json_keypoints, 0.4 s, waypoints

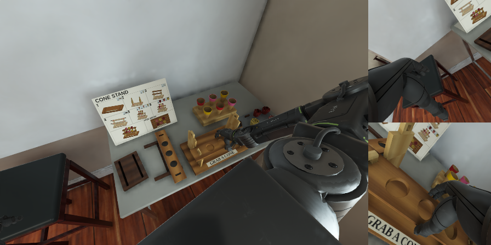R 319 -424 124, 1 3 -100, 99 -14 0, 64, tips 12 0 104, 20 77 105, 5 77 105, -9 36 47, -18 35 43. L 377 348 262, 0 0 -100, -100 0 0, 81, tips 13 10 103, 18 -89 104, 3 -89 105, -11 -90 102, -24 -88 86. Base. Head -34 52. Camera 114 -44 775, 51 -35 -78, -57 -82 0
{"right": {"points": [318.5, -426.8, 244.4, 277.4, -417.6, 124.3, 360.9, -429.7, 124.5], "thumb": [12.5, 0.3, 104.3], "index": [20.3, 77.3, 105.2], "middle": [5.1, 77.3, 105.1], "ring": [-8.7, 36.3, 47.2], "little": [-18.2, 35.1, 42.6]}, "left": {"points": [377.5, 348.2, 382.4, 326.9, 348.2, 262.5, 427.5, 348.2, 262.3], "thumb": [12.6, 10.3, 103.3], "index": [17.7, -89.0, 104.3], "middle": [3.4, -89.5, 105.3], "ring": [-10.6, -90.1, 102.1], "little": [-23.7, -87.8, 85.8]}, "base": [0.0, 0.0, 0.000], "head": [-0.602, 0.899]}

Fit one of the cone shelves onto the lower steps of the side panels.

{"right": {"points": [318.2, -426.6, 244.5, 271.6, -416.7, 124.4, 366.3, -430.4, 124.6], "thumb": [12.5, -5.1, 104.2], "index": [20.4, 83.7, 105.2], "middle": [5.2, 83.7, 105.0], "ring": [-8.7, 35.8, 49.2], "little": [-18.2, 34.1, 43.6]}, "left": {"points": [377.0, 348.3, 382.5, 326.6, 348.3, 262.6, 427.2, 348.3, 262.4]}, "base": [0.0, -0.2, 0.000], "head": [-0.599, 0.900]}
